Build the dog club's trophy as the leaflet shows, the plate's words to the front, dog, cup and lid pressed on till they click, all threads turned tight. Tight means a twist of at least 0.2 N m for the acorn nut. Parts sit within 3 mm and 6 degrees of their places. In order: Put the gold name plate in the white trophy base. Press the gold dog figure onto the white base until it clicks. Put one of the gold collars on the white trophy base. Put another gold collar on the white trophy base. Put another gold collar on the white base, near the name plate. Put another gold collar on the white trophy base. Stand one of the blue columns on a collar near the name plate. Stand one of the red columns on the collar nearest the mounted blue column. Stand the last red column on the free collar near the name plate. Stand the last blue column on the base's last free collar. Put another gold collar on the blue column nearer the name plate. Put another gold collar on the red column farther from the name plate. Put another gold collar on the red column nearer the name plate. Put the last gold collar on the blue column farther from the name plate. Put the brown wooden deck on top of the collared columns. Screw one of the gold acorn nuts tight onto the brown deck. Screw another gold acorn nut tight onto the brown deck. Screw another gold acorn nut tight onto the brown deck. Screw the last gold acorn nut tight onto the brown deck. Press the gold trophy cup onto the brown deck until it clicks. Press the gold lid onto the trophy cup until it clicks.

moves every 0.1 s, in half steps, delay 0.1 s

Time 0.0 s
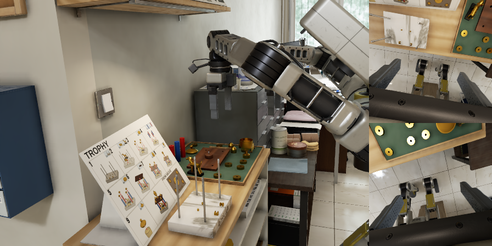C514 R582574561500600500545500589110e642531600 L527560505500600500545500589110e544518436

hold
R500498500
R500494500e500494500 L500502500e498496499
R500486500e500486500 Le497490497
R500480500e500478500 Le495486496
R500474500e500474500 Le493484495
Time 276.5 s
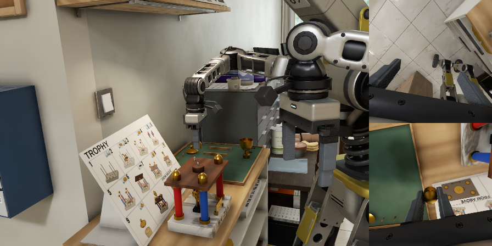C514 R507597535500600500472500404024e546525594 L550560389500600500482500598110e614522358

R496488462500462500500
R496488462500462500500
R496488462500464500500
R496488462500464500500
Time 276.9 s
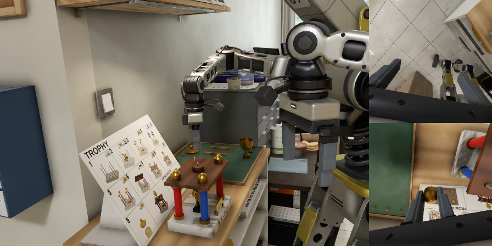C514 R506594527500600500501500400024e541524588 L550560389500600500482500598110e614522358

R494488461500462500500
R496488462500462500500e480490469
R496488462497462501500e484486470
R496486462497462501500
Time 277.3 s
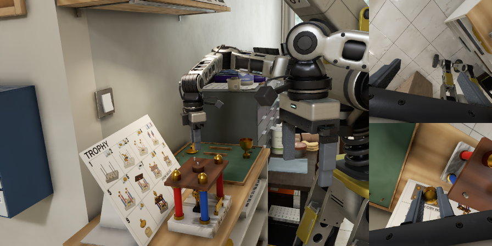C514 R505591518501600501529501404024e537522581 L550560389500600500482500598110e614522358

R496488462500462500500
R494488461500462500500
R496488462500462500500
R496488462500464500500
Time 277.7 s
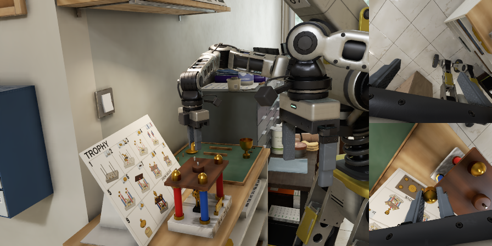C514 R504589510500600500556500417024e533521575 L550560389500600500482500598110e614522358

R497488464500468500500
R497492471500472500500
R498506482500480500500
R499518491
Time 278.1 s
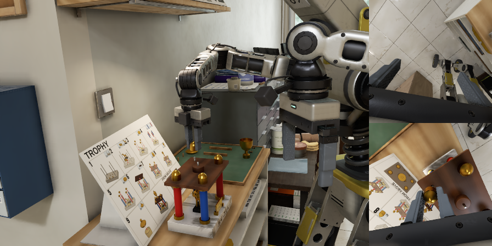C514 R503586502500600500574500433024e530521568 L550560389500600500482500598110e614522358

R499514497500498500500
hold
R500500500
hold
R500502500
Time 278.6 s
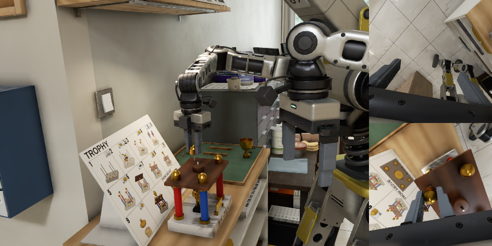C514 R503589501500600501577500436024e529522567 L550560389500600500482500598110e614522358

R502510501
R502520501e499504502
R501524503e499506502
R500522500e498508499
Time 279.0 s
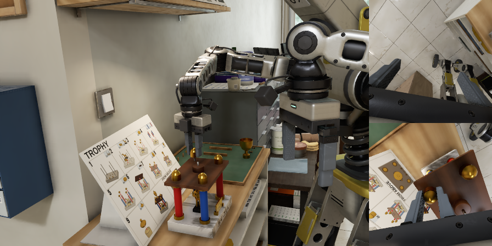C514 R503592501500600501577500436024e529523567 L550560389500600500482500598110e614522358

R500514500e500502500
hold
hold
hold
R500500500500544500506
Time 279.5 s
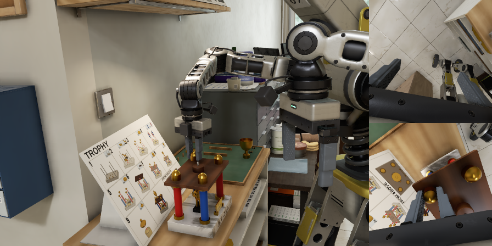C514 R503594502500600501577500436024e529523567 L550560389500600500482500598110e614522358

R500500500500590500500
R500500500500606500500e502490501
R500500500499606502500
R500500500499606502500
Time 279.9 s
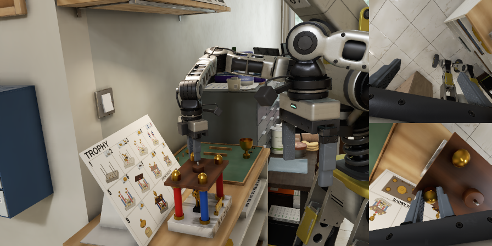C514 R503594501500600500534500406025e529523567 L550560389500600500482500598110e614522358

R500500500500608500500e501492498
R500500500500608500500
R500500500500608500500e501488496
R500500500500608500500
